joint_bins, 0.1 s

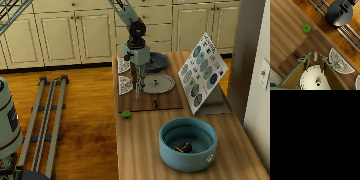R joints -6 44 106 0 30 -29, 780 84 92, 0 0 -100, -58 81 0, 36. Torso joints 214. Base. Camera 649 -1434 1079, 6 83 -55, 99 -10 -3

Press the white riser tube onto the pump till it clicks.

128 128 129 128 127 128 0 128 128 128 128
